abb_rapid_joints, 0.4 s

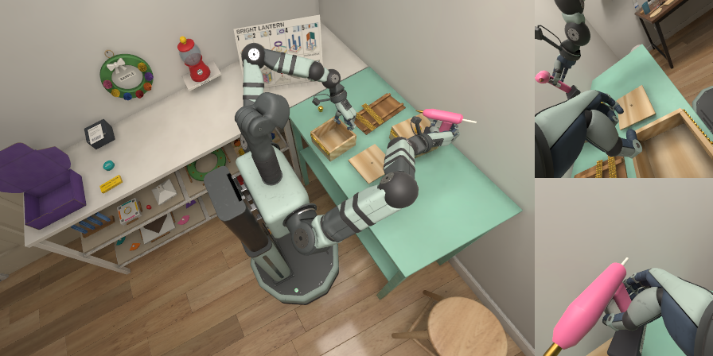R joints 133 14 41 101 35 39 68, 668 -76 238, 72 61 -33, 64 -77 0, 45, tips 12 9 105, 18 66 105, 3 66 106, -11 67 103. L joints 152 43 27 116 15 -39 -73, 416 154 160, -16 -6 -98, -34 94 0, 20, tips 13 -16 90, 14 -63 91, 5 -37 62, -8 -34 55. Torso joints 657. Base. Camera -3 -480 1173, 4 50 -86, 89 -42 -20
T_ROB_R: MoveAbsJ [133.2,14.0,40.8,100.6,34.8,39.0,67.6], vmax, fine, tool0;
T_ROB_R: g_MoveTo 44.9;
T_ROB_R: Set_thumb [12.5,8.6,104.7];
T_ROB_R: Set_index [17.9,66.0,105.2];
T_ROB_R: Set_middle [3.1,66.3,105.8];
T_ROB_R: Set_ring [-11.0,67.2,102.9];
T_ROB_L: MoveAbsJ [152.1,43.4,26.6,116.5,15.4,-39.4,-72.8], vmax, fine, tool0;
T_ROB_L: g_MoveTo 20.5;
T_ROB_L: Set_thumb [13.2,-16.5,90.3];
T_ROB_L: Set_index [13.6,-62.5,91.4];
T_ROB_L: Set_middle [5.4,-36.6,62.2];
T_ROB_L: Set_ring [-8.2,-33.6,55.4];
Set_torso [656.7];
Set_base [0.0,0.0,0.0];

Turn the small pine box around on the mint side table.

T_ROB_R: MoveAbsJ [133.4,14.0,40.8,100.7,34.9,39.0,67.6], vmax, fine, tool0;
T_ROB_R: g_MoveTo 30.1;
T_ROB_R: Set_thumb [13.9,19.1,104.5];
T_ROB_R: Set_index [17.9,60.8,104.5];
T_ROB_R: Set_middle [3.2,62.3,105.2];
T_ROB_R: Set_ring [-10.9,66.6,102.9];
T_ROB_L: MoveAbsJ [145.9,40.9,25.8,123.7,11.7,-27.2,-89.1], vmax, fine, tool0;
T_ROB_L: g_MoveTo 20.4;
T_ROB_L: Set_thumb [13.6,-15.9,90.7];
T_ROB_L: Set_index [13.4,-62.6,91.3];
T_ROB_L: Set_middle [5.4,-36.6,62.3];
T_ROB_L: Set_ring [-8.1,-33.4,55.3];
Set_base [0.1,0.3,0.0];
